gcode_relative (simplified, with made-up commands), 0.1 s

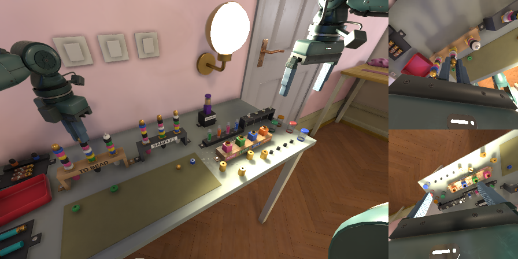R 439 -445 1032, 0 0 -100, 0 100 0, 110. L 549 176 921, 1 -1 -100, -54 -84 0, 15. Base. Camera 112 -26 1208, 77 -24 -59, -30 -96 0

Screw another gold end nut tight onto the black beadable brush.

T2 G91 G1 X0.2 Y0.3 Z-0.1 A0.0 B0.0 C-0.2 S25.2
